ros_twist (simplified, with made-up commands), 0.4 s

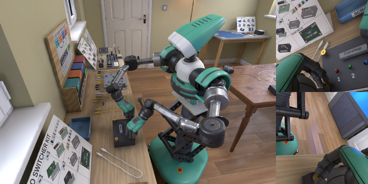R 455 -31 75, 1 1 -100, -63 77 0, 4, tips 15 36 124, 24 56 125, 6 54 123, -10 40 66, -21 39 60. L 486 128 74, 1 0 -100, -99 -11 -1, 3, tips 15 -37 124, 24 -57 125, 6 -53 122, -10 -40 66, -21 -39 59. Base. Camera 713 768 805, -31 -78 -54, -93 37 1

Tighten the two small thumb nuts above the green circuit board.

right_twist: {linear: {x: -0.004, y: -0.002, z: 0.001}, angular: {x: 0.00, y: 0.01, z: -1.78}}
right_gripper: {position: 0.006}
right_thumb: {thumb_x: 0.002, thumb_y: 0.002, thumb_z: 0.000}
right_index: {index_x: -0.001, index_y: -0.003, index_z: 0.002}
right_middle: {middle_x: 0.000, middle_y: 0.004, middle_z: 0.004}
right_ring: {ring_x: 0.000, ring_y: 0.000, ring_z: 0.000}
right_little: {little_x: 0.000, little_y: 0.000, little_z: 0.000}
left_twist: {linear: {x: -0.001, y: 0.004, z: 0.000}, angular: {x: 0.01, y: 0.01, z: -1.78}}
left_gripper: {position: 0.006}
left_thumb: {thumb_x: 0.001, thumb_y: 0.001, thumb_z: 0.003}
left_index: {index_x: 0.001, index_y: -0.001, index_z: 0.004}
left_middle: {middle_x: 0.000, middle_y: -0.004, middle_z: 0.005}
left_ring: {ring_x: 0.000, ring_y: 0.000, ring_z: 0.000}
left_little: {little_x: 0.000, little_y: 0.000, little_z: 0.000}
cmd_vel: {linear: {x: 0.000, y: 0.000}, angular: {z: 0.000}}
